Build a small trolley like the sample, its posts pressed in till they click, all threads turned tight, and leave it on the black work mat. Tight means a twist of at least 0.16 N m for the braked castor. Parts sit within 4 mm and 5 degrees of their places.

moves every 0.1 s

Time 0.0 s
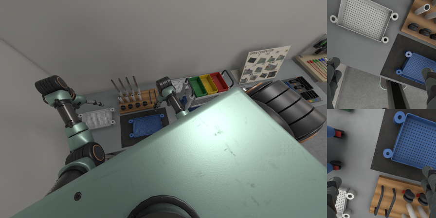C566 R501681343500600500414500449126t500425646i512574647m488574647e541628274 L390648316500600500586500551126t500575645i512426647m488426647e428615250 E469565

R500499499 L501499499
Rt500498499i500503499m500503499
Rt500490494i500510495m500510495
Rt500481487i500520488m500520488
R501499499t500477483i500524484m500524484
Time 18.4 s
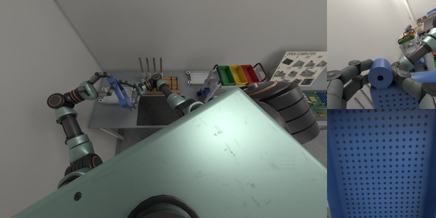C566 R440644337414499449454460579126t500406631i512596633m488596633e529619301 L437608337587497550543555428022t500520644i512480645m488483645e427620239 E469565

Rm500508495
Ri500503497
Rt500498498i500501499
R502499499m500501499 L501498499
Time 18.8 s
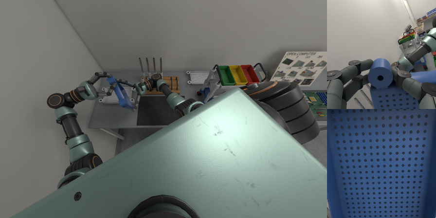C566 R440644337414500449454460579126t500399626i512602629m488601629e529619301 L437608337587497550543555428022t500520644i512480645m488483645e427620239 E469565

R503499500m500501499
R506499502
R512498505
R518498508
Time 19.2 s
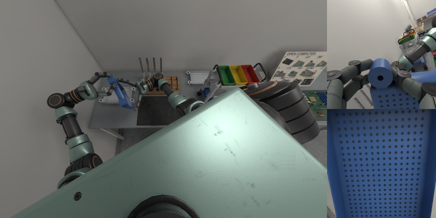C566 R443644339414500449454460579126t500399626i512603629m488602629e531619302 L437608337587497550543555428022t500520644i512480645m488483645e427620240 E469565

R522499511
R522499511
R519499510
R513499506
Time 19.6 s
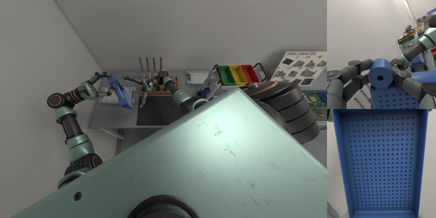C566 R450644343414500450454460579126t500399626i512603629m488602629e535619305 L437608337587497550543555428022t500520644i512480645m488483645e427620239 E469565

hold
hold
hold
hold
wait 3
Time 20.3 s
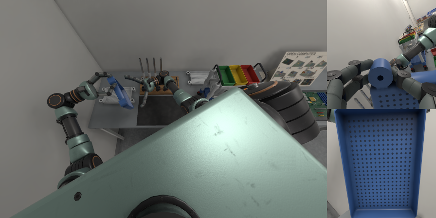C566 R451644344414500449454460579126t500399626i512603629m488602629e536619306 L437608337587497550543555428022t500520644i512480645m488483645e427620239 E469565

R507501494502500496500 L497500489
R514505490503500492500 L493502478500499499500t500467483m500524489
R523509485505501487500 L488506466499498499500
R527511482507502484500 L486506458499497498500
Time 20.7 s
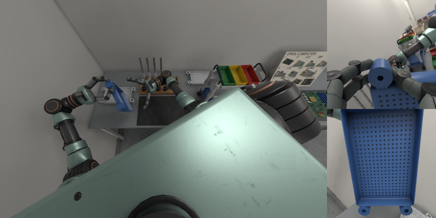C566 R456647341414511450450462578126t500399626i512603629m488602629e542622300 L434609329586497551544554429022t500520644i512480645m488483645e426622231 E469565

R531512479508502483500 L484507452499497498500
R532512479508502482500 L483509450499497498500
R533513478508502481500 L482509449499497499500
R532512478507502481500 L483508449499497499500
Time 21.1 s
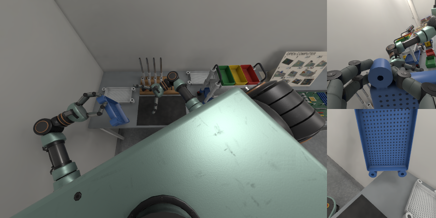C566 R469653333419538456443467576126t500399626i512603629m488602629e555626290 L427613311583496555549552430022t500520644i512480645m488483645e419624210 E469565

R534513477508503481500 L483508448498497498500
R534512477508503481500 L483508448498497498500
R534511476508503481500 L484507448498497499500
R534511477508503482500 L484507450498497499500
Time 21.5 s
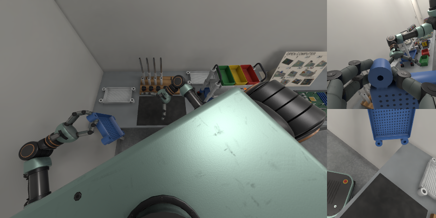C566 R483659324431563465439475575126t500399626i512603629m488602629e567626279 L420617290580496559553549431022t500520644i512480645m488483645e409616185 E469565

R535512477508503482500 L484507453497498499500
R536512476507503481500 L485506458497498499500
R536511476507504481500 L488503467498499499500
R537510476508504481500 L492501477498499499500
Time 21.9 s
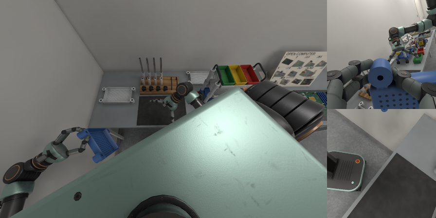C566 R498664315449582476437483576126t500399626i512603629m488602629e576625267 L413620273578498562556546431022t500520644i512480645m488483645e400600168 E469565

R539510477508504481500 L496499488
R540510476508504481500
R538509478507504482500
R537508479507504483500 Lt500468483m500525488
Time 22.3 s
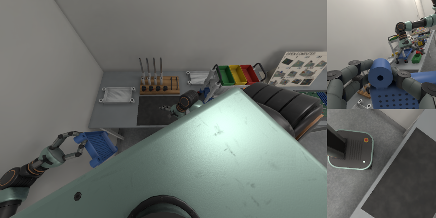C566 R513669306471595488438491578126t500399626i512603629m488602629e579621251 L411620270578498562556545431022t500520644i512480645m488482645e398596166 E469565

R530506484505503487500
R522505488504502490500
R512502495
R505501498501501498500
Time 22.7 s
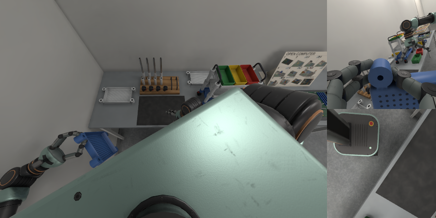C566 R523671302484599494440495580126t500399626i512603629m488602629e578618241 L412620270578498562556545431022t500520644i512480645m488483645e398596166 E469565

hold
R501500500 L502499500
hold
hold
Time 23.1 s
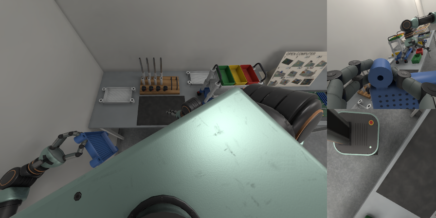C566 R523671302485599495441495580126t500399626i512603629m488602629e578618240 L412620270578498562556545431022t500520644i512480645m488483645e398596166 E469565

R501500500 L502498499
R501500501
hold
hold
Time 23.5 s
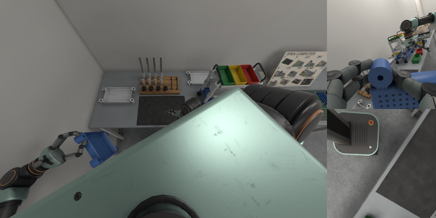C566 R523671302485599495441495580126t500399626i512603629m488602629e578618240 L412620270578498562556545431022t500520644i512480645m488483645e398596166 E469565

R502500500
hold
B500498498
B500490492
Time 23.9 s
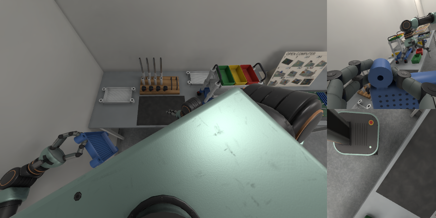C566 R523671302485599495441495580126t500399626i512603629m488602629e579618241 L412620270578498562556545431022t500520644i512480645m488483645e398596166 E469565

B499479483
B498467473
B497457464
B497448457
